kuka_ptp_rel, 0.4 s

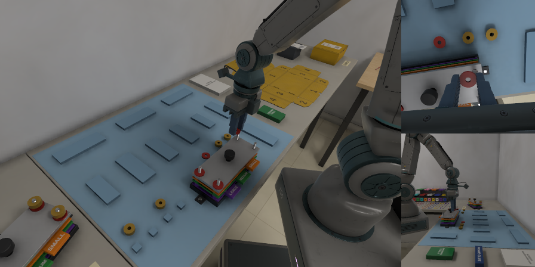R joints 11 8 -31 136 7 38 -8, 309 -208 113, 1 1 -100, -63 -77 -1, 25. Torso joints 470. Base. Camera 412 360 543, 0 -77 -63, -99 -7 9

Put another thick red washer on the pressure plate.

PTP_REL {A1 0.73, A2 -0.57, A3 -0.62, A4 0.35, A5 -0.36, A6 0.15, A7 -1.08}
GRIP(22.5)
